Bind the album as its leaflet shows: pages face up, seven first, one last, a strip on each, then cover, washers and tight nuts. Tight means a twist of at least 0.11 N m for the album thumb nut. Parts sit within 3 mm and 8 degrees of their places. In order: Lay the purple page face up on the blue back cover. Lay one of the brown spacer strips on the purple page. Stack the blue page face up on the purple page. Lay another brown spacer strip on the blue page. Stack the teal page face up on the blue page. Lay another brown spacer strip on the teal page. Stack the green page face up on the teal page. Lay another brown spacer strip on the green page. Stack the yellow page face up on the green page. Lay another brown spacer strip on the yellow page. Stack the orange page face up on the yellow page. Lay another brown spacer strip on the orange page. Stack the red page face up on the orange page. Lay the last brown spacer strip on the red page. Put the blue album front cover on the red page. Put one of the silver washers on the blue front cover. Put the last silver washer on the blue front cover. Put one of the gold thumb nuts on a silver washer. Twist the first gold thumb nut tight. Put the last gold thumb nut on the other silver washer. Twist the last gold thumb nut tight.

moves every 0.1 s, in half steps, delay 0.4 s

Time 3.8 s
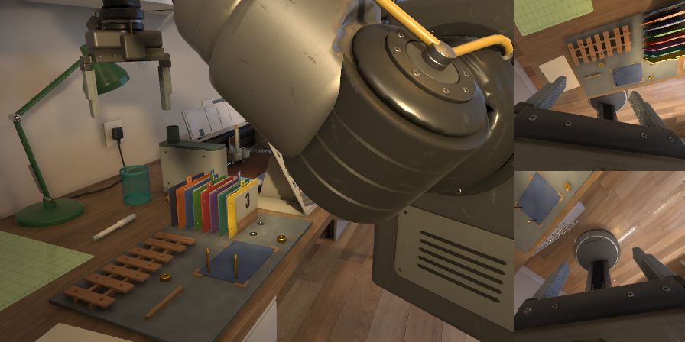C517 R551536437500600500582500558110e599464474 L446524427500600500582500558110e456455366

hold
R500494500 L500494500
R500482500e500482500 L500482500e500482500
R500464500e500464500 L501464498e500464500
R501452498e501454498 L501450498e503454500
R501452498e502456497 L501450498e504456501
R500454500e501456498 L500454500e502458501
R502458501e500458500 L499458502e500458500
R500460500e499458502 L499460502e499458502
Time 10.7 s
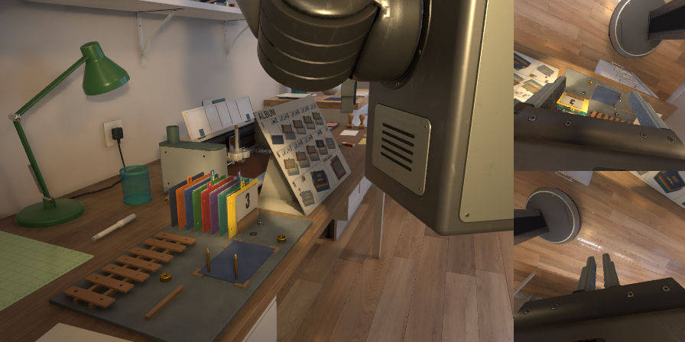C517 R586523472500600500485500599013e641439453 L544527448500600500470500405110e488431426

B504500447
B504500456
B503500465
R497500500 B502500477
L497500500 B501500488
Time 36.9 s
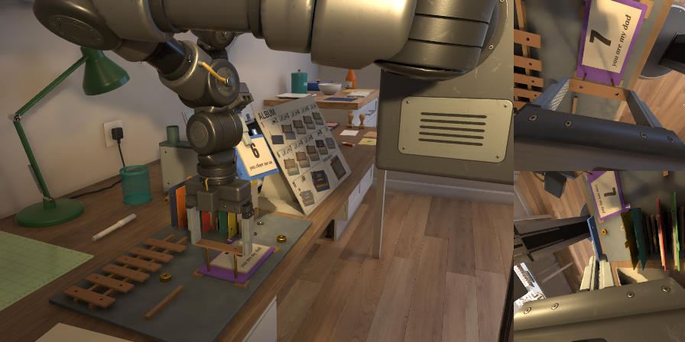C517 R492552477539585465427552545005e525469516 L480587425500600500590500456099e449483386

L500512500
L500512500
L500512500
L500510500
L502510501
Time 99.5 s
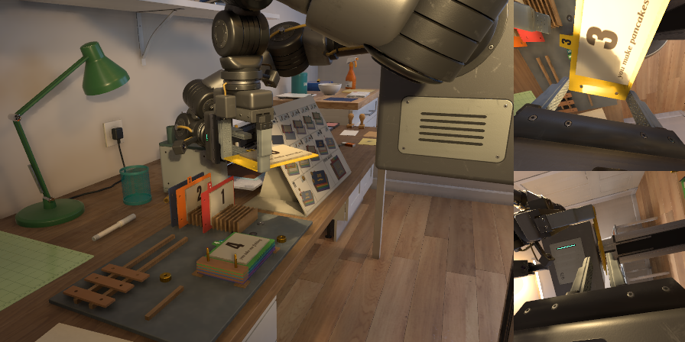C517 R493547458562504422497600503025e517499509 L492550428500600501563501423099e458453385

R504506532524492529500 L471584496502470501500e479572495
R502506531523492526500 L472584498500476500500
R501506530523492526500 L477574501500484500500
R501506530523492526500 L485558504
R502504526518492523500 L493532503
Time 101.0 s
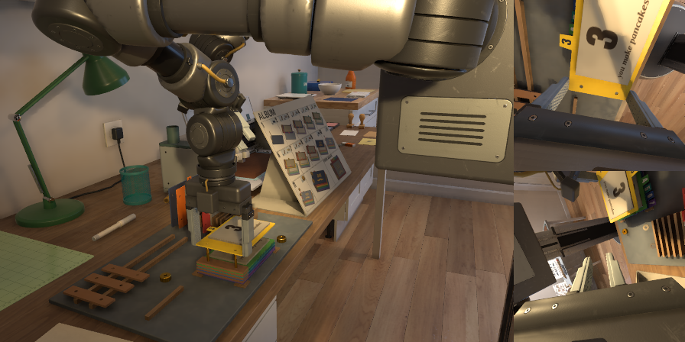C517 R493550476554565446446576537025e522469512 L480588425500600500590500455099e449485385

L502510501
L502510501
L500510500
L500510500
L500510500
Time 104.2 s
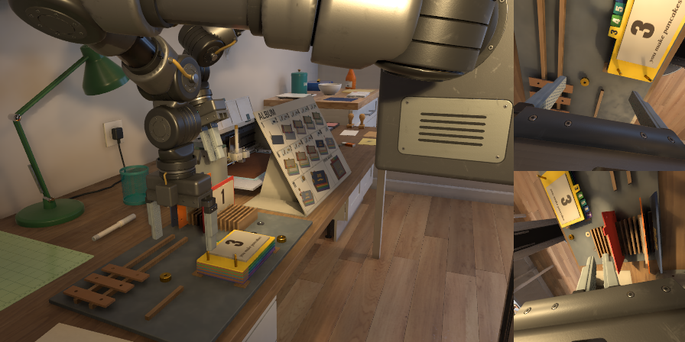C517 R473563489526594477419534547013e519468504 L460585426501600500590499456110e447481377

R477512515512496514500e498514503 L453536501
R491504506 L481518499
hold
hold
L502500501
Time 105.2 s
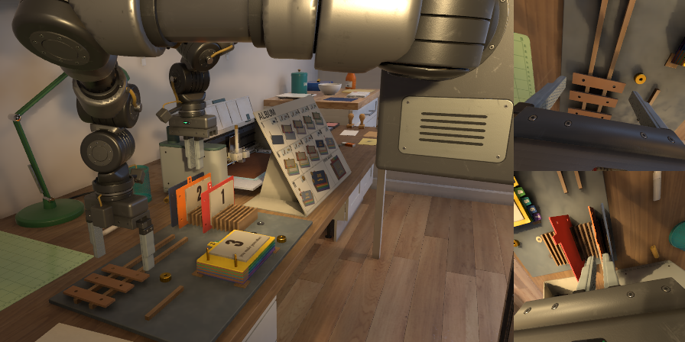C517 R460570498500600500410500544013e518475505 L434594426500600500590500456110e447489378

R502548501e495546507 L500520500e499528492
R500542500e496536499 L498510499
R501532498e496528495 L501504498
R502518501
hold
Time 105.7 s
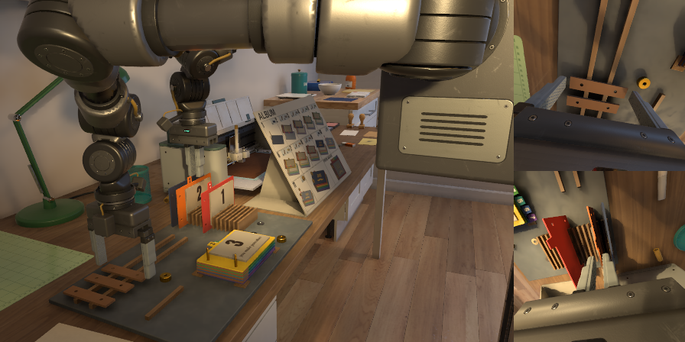C517 R460576498500600500410500544013e517481506 L434599427500600500590500456110e447493378

hold
R501500498500500500487 L500500500500500500478
hold
R500498500
hold
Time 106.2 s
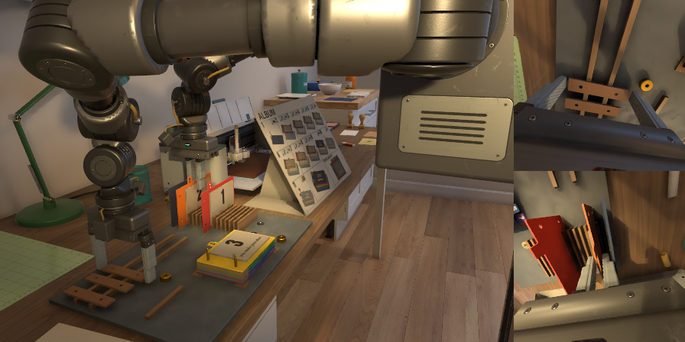C517 R460583498500600500410500544013e516488506 L434601426500600500590500456110e447495378

hold
hold
hold
L500498500
hold
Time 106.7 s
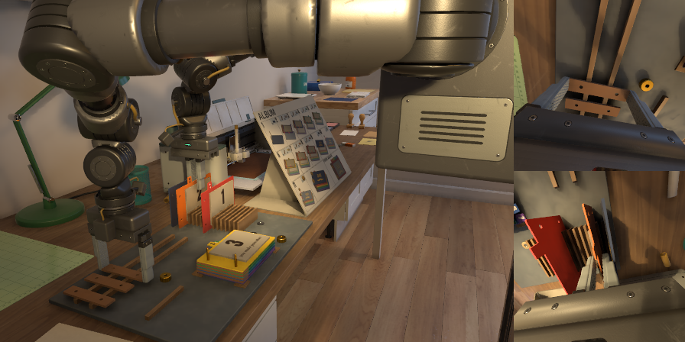C517 R460583498500600500410500544013e516488506 L434601426500600500590500456099e447495378

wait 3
R500496500 L503494500
R500470500 L513468499
R500440500 L527442500
R501414498 L560442498
R501404498 L593460497
R501400498 L608474496e502480501
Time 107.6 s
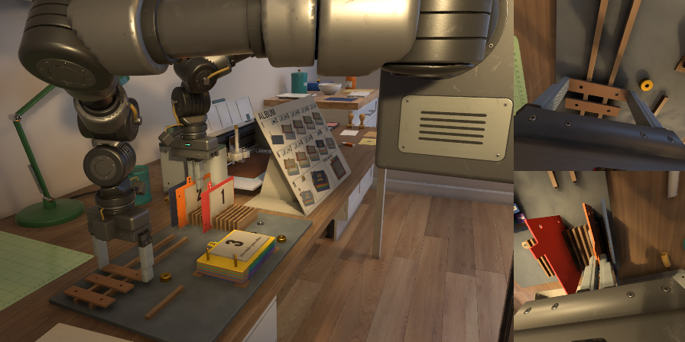C517 R460583498500600500410500544005e516487506 L434600426500600500590500456099e447495378

R504406498498500499500 L608478496e503484510
R526432484493502490500 L610482497e505490521
R551462470484506481500 L610488497e507494532
R565486460480508476500 L600502497
R569498458478506472500 L582510499
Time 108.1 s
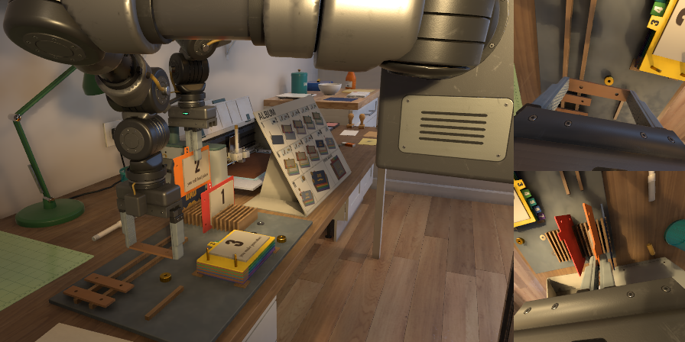C517 R460562498500600500410500544005e519473507 L452588426499600500590501456099e446487374

R568504455476506471500e508498513 L549510500
R570502454478508472500e510496517
R570500454478508472500e512508525
R568500455477508474500e510510527
R557500464482506477500e508508520
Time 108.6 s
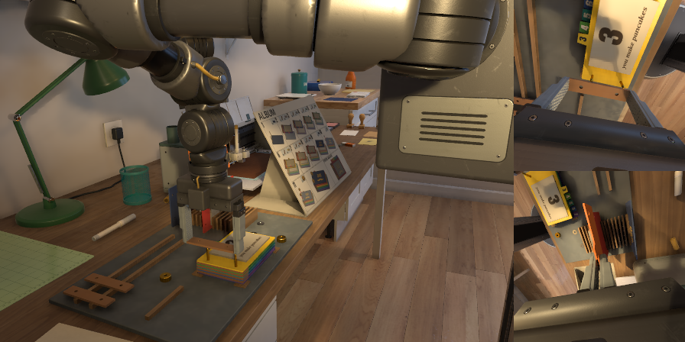C517 R472552490515598487414520547005e522467509 L478587425500600500590500456099e448487383

R543500474487504484500e506508516
R523502485493502490500e503508510 L501500498
hold
R501500498498500499500
hold
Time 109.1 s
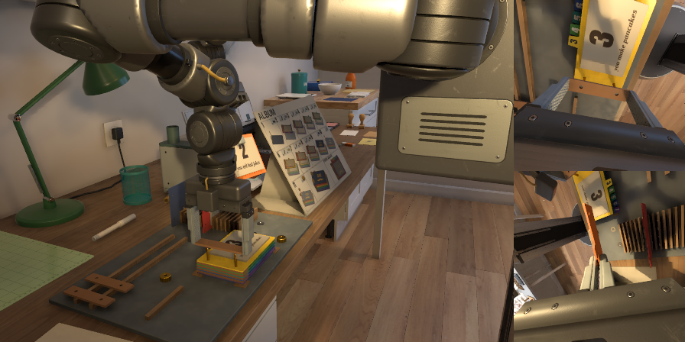C517 R489552479535588468425547546005e524468515 L480587425500600500590500456099e448488384

hold
L500504500
L500508500
L500512500
L500510500
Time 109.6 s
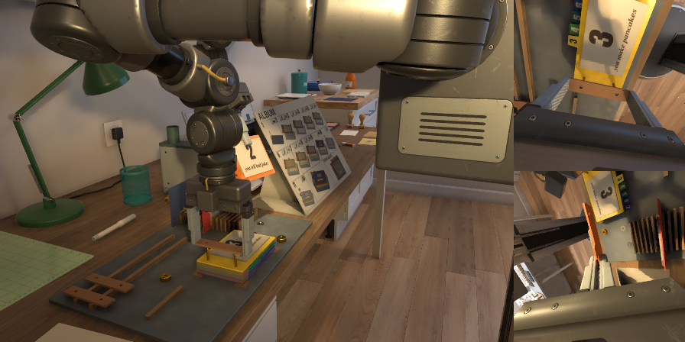C517 R492552477539585464427552545005e525469516 L480587425500600500590500456099e448488384

L500510500
L500510500
L500510500
L500510500
L502510501
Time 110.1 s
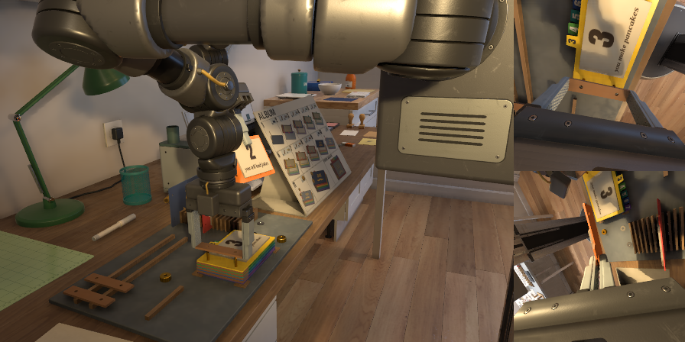C517 R492552477539585464427552545005e525469516 L480589425500600500590500456099e448489384

L502510501
L500510500
L500510500
L500510500
L500510500
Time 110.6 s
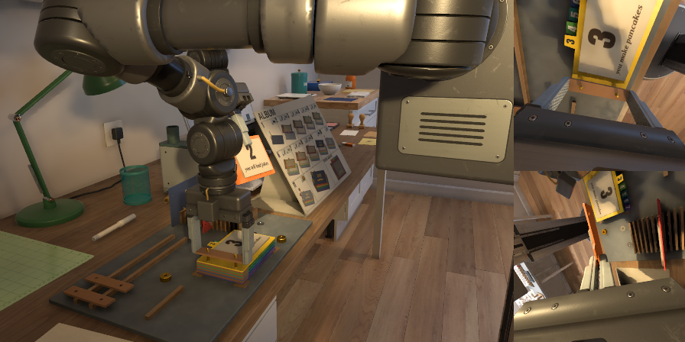C517 R492552477539585464427552545005e525469516 L480592425500600500590500456099e448492384

hold
hold
hold
L500500500500502500514
hold
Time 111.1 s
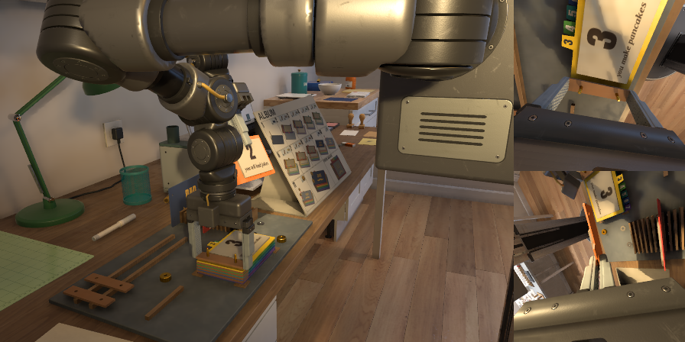C517 R492552477539585464427552545005e525469516 L480595425500600500590500456099e448494384

hold
hold
hold
hold
R502500494496502495500 L501484498
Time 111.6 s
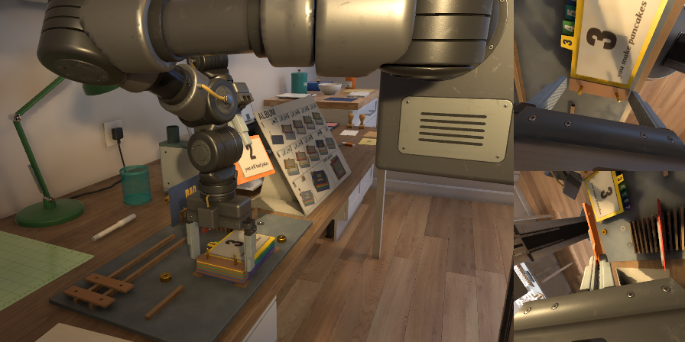C517 R492552477539585464427552545005e525469516 L480595425500600500589500455110e448494384

R504498483489504488500 L501456498
R510496473483506478500 L500428500500502500500e500438493
R511494466478508472500 L500412500500510500500e503422490
R511494464476508471500 L500404497500518500500e506418485
R508494464476510471500 L499404494500522500500e509418480
R509494463475510470500 L498402496500524500500
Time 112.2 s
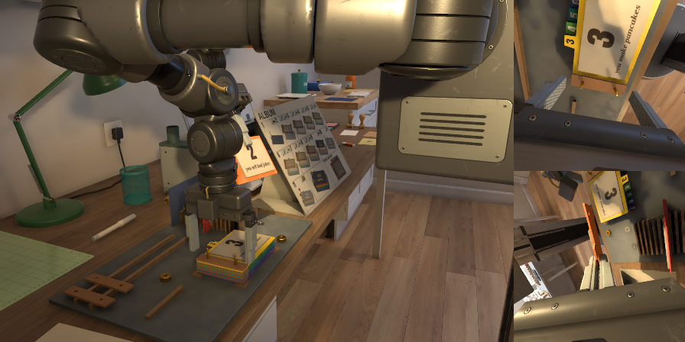C517 R493552475543581459432559543005e524470515 L480589425500600500589500455110e448491384

R509494463475508470500 L500402497500524500500
R508492464475508470500e485534482 L500402497500524500500
R507492466476510471500e494538501 L500404497498524499500
R509492467476510471500e498544516 L510416510498524499500
R509492467474510472500e503552524 L529440532500524500500
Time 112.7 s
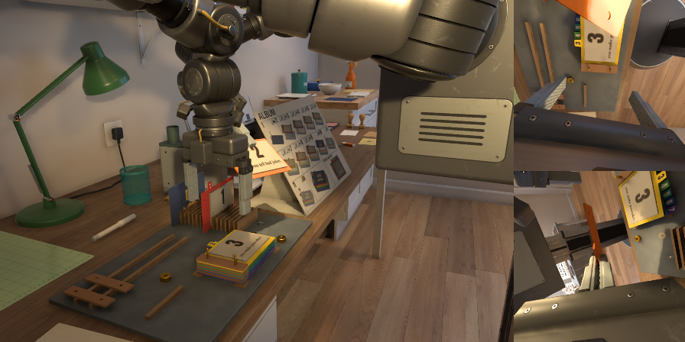C517 R495550466558556440454583533005e518477506 L480564424500600500580500440110e450470379

R508492469474508472500e506556526 L538470547500520500500
R505492469476508471500e508558523 L539494549498514499500
R502492472480508473500e509556521 L526504536
R502494477483508478500e511550520 L513504516500502500500
R502496484488506486500e510538517
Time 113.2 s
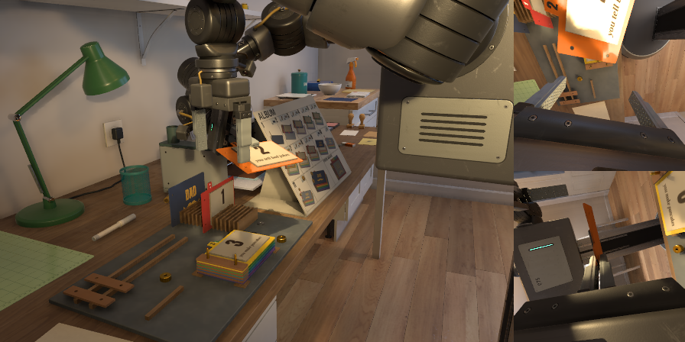C517 R497548456563524427481597515005e516488506 L484543428500600501565501424110e456452376

R501496491
hold
hold
hold
L500516497
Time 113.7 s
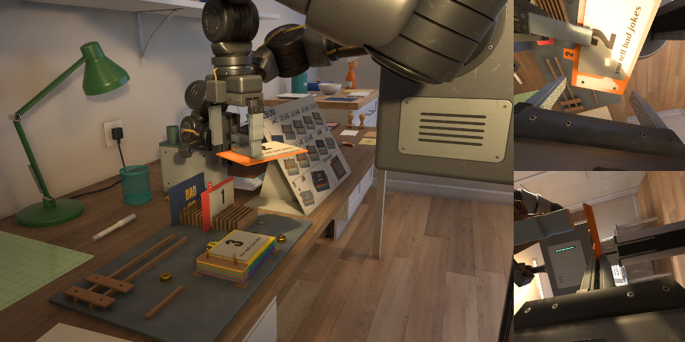C517 R498546451562500421500600500005e518501511 L488543434500600500561500421110e459451385

L500530497
L500526497
L500510500
hold
hold
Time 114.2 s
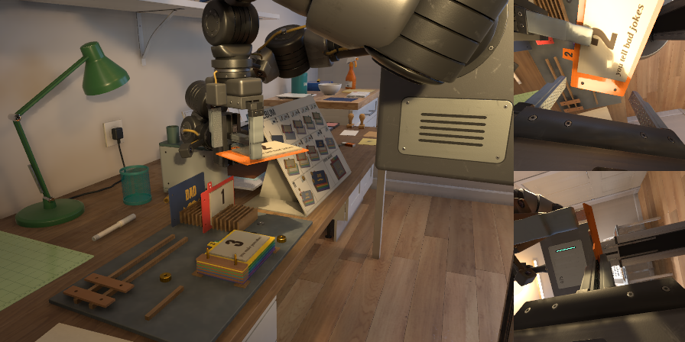C517 R498546450561501421500600500005e519502511 L488545434500600500561500421110e458452385

L500500500502500501478
hold
hold
hold
hold
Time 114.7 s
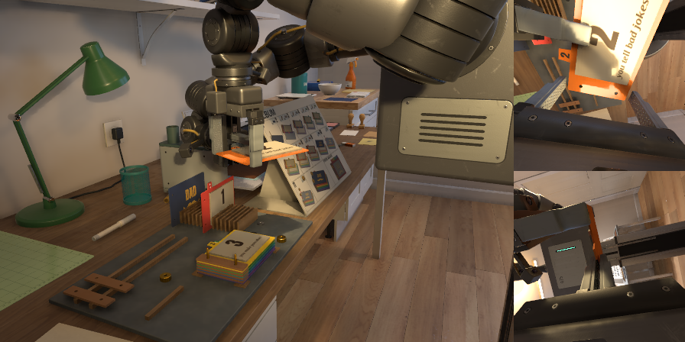C517 R498546450561501421500600500005e519502511 L488548434500600500561501421107e457455386

hold
hold
hold
R500500500498500499520
hold
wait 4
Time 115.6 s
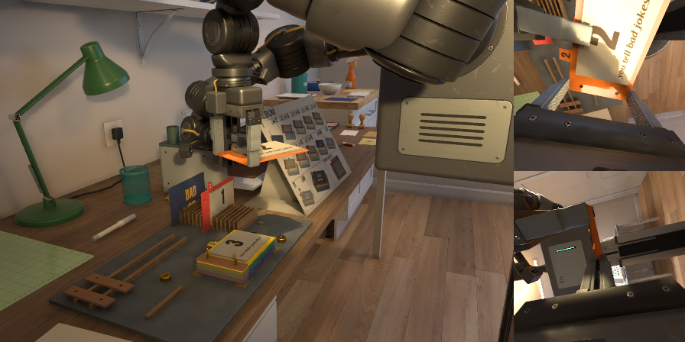C517 R498546450562500421500600500007e519502511 L488548434500600501561501421099e457455386

R491500513 L511500488
R472500536 L526500467
R467500550505498506500 L526514457500494500500
R479504547515496518500 L508542464498482499500
R491506540520494524500 L490566476498474499500e479548502
R499508536522492525500 L476578488500470500500e477560501
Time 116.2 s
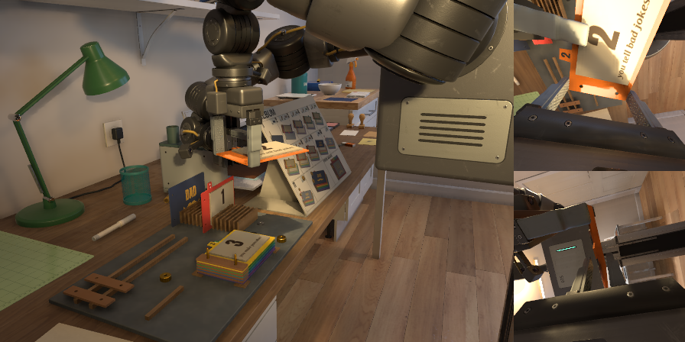C517 R497546451562500421500600499025e518502511 L489548433499600501561501421099e457455386

R503508534523492526500 L471580496500466500500e477566498
R504508530524492529500 L469580495500466500500
R502506528522492528500 L471578496502470501500
R502506531522492528500 L472584498502472501500
R501506533523492526500 L474580502500480500500
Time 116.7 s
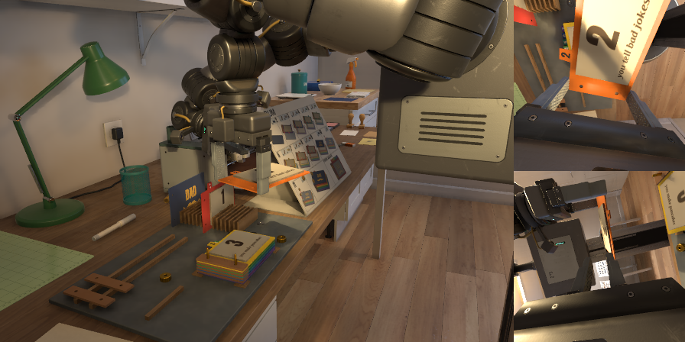C517 R493547463563518425485598511025e517493509 L489560425500600500574500432099e453464385

R502506531523492526500 L480568503500490500500
R500504527522492525500 L490546503
R501502523518494520500 L497520500
R501502516511496512500
L500498500
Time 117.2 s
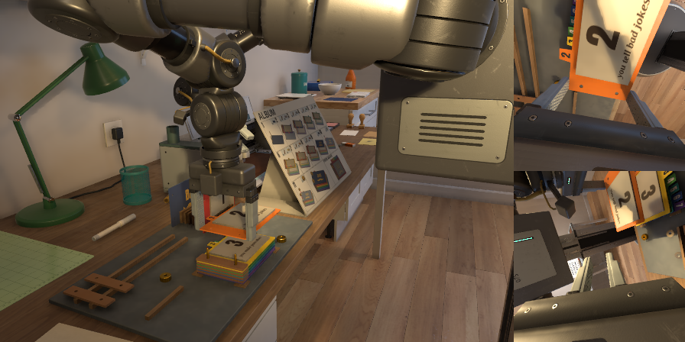C517 R493549471560549436460587529025e520477511 L482582425500600500589500454099e449483383

hold
hold
L500502500
L500506500
L500508500e500500503
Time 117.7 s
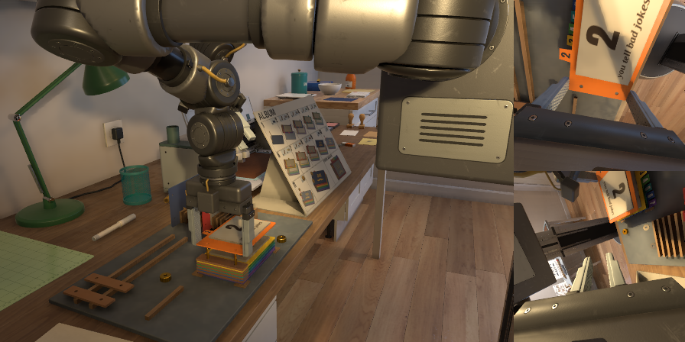C517 R493550476554565446446576537025e522469512 L480588425500600500589500455099e448488383

L499508502
L499508502
L500510500
L501512498
L500516500
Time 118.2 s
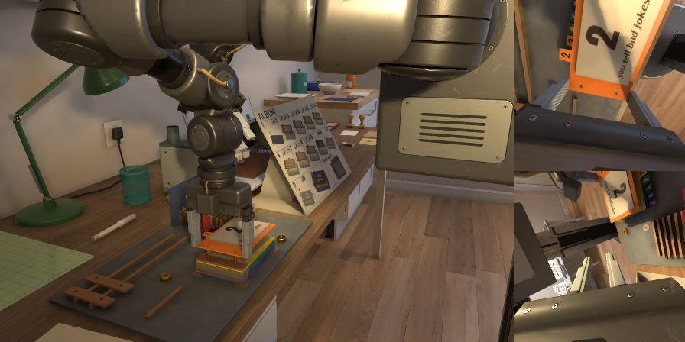C517 R493550476554564446446576537025e522469512 L480589425500600500589500455099e448489384

L500516500
L500510500
L502508501
L502508501
L500506500
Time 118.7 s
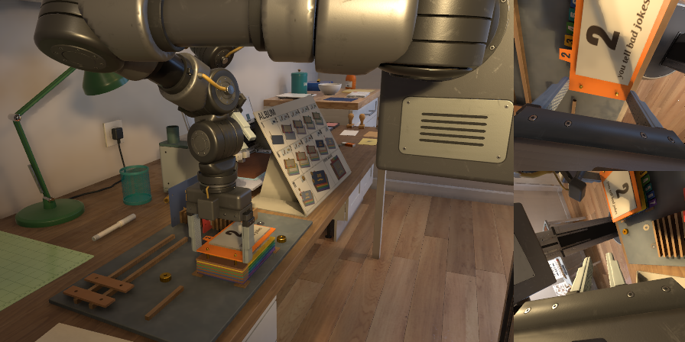C517 R493550476554564446446576537025e522469512 L480592425500600500589500455099e448491384

L500504500
hold
hold
hold
hold
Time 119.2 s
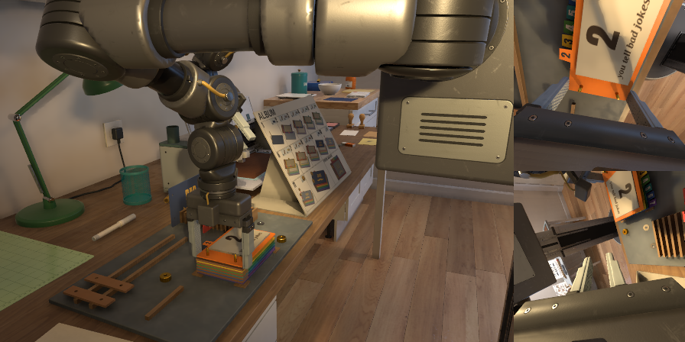C517 R493550476554564446446576537025e522469512 L480594425500600500589500455099e448493384

hold
hold
hold
L500500500500500500514
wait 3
R500500500502500501488
R494510505507498510500
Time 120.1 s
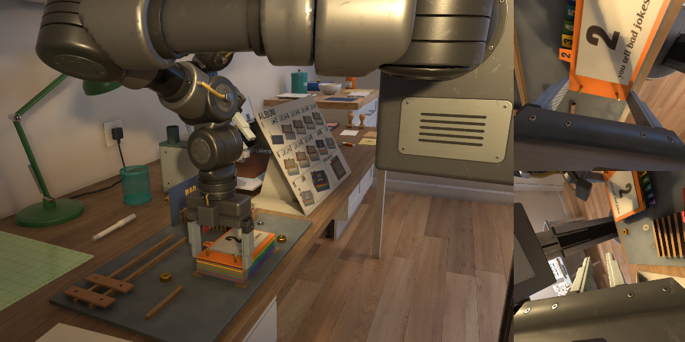C517 R493550476554564446446576537025e522469512 L480594425500600500589500455099e448493384

R484520513515494518500 L500494500
R478526517520492524500 L497466500
R476528520522492528500 L488440499
R475530522524492529500e502486497 L454448492
R475530522525492530500e502494501 L419474490
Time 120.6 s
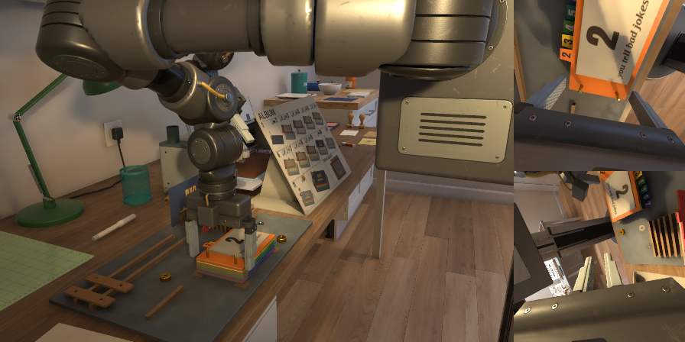C517 R492552477551569449443572539013e522468512 L480594425500600500589500455110e448493384

R472530522525492530500e503500507 L397492486
R469530522524492529500e505504511 L394502484
R472528522524492529500e504508512 L394504484
R475526522524490529500e505514518 L396506485
R474526523525490530500e505514518 L397518486
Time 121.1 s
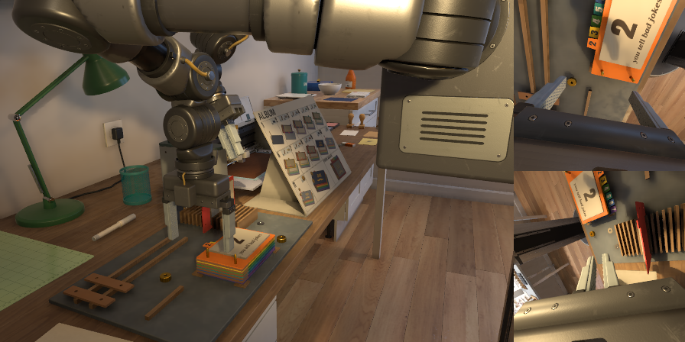C517 R486560482534588468424546546013e522465510 L468584424500600500589500455110e447485377

R474526523525492527500 L404532486
R476522520520494524500 L416542487
R482516512515496518500 L435542491502498501500
R491508506507498510500 L465526495
R499502502
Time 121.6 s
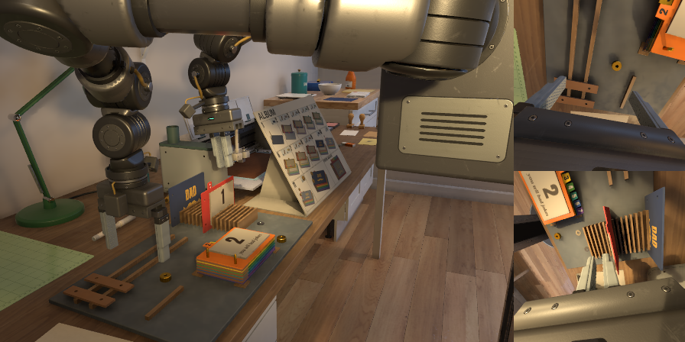C517 R478567488511599491412514546013e524467514 L441587419500600500589499455110e445485368

L502500501
hold
hold
hold
R500518500 L500516500
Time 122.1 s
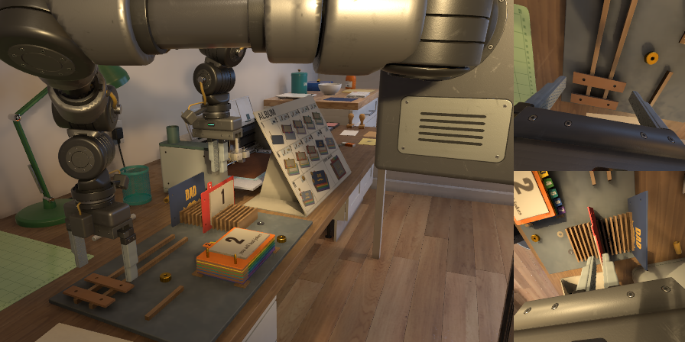C517 R475570491500600500410500544013e524468514 L429594418500600500590500456110e445491368

R500536500e492534504 L502532501e501516513
R500546500e491546506 L500532503
R500546500e492544504 L499520504
R502540501502500501500 L500510500
R503532500
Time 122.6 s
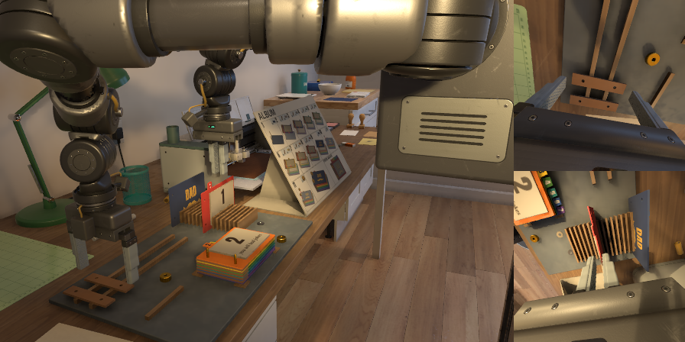C517 R475573491500600499410500544013e523469514 L429596418500600500590500456110e445492369

R501518498 L501500498
hold
hold
R500500500500500500487 L500500500500500500478
hold
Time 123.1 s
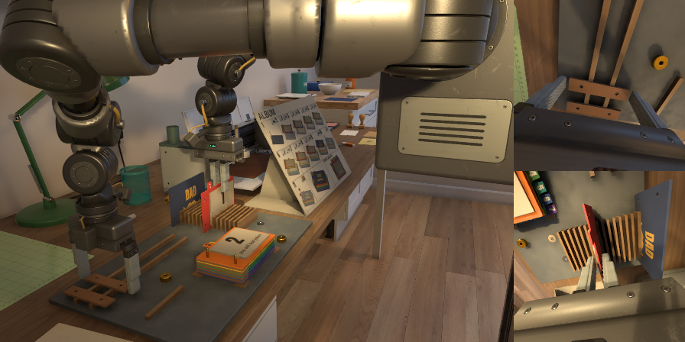C517 R475583491500600500410500544013e521479515 L429600418500600500590500456110e445495370

hold
hold
hold
hold
hold
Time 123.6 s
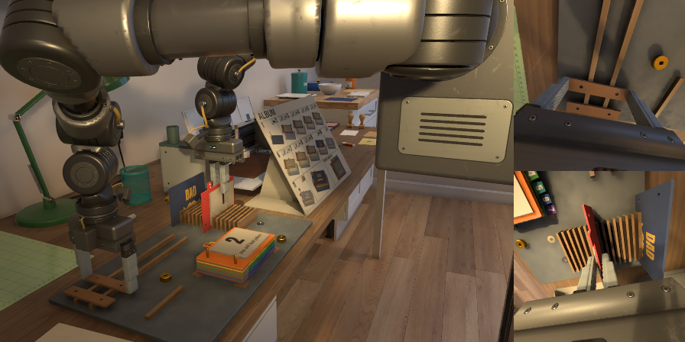C517 R475583491500600500410500544005e521479515 L429601418500600500590500456099e445495370

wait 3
R500494500 L502494501
R500470500 L509470501
R502442501 L520446502
R502416501 L551446507
R501404498 L582462512
R501400498 L597474512
R503406500498500496500e520434492 L597480512e503484517
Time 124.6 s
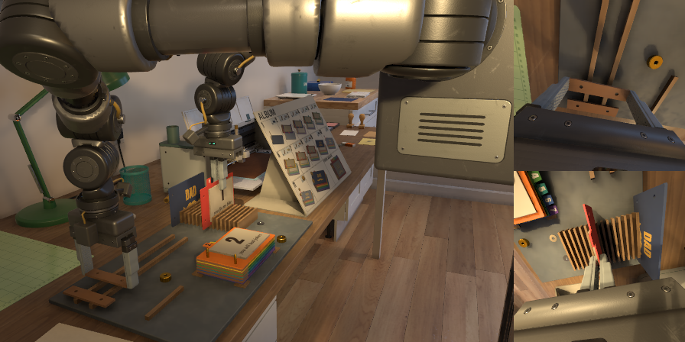C517 R475579491500600500410500544005e522478515 L430597418500600501590500456099e445493370

R514432490491502489500 L598482513
R527462480484506481500 L601484513
R533486474480508476500 L600490514
R536498474480508473500 L597496515
R535502471478506472500 L587506512
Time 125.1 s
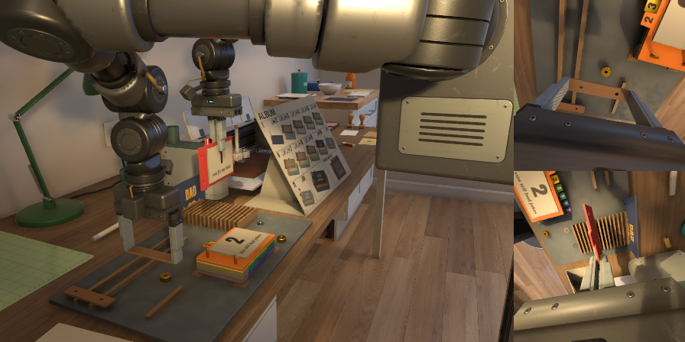C517 R476555490501600499410502544005e527461515 L452588421500600501590501456099e445487369

R535500471477506474500 L569510510e513510551
R535500471477508474500 L541508504
R536500474478508475500 L514502500
R528500478483506478500 L503500500
R520498482489504485500
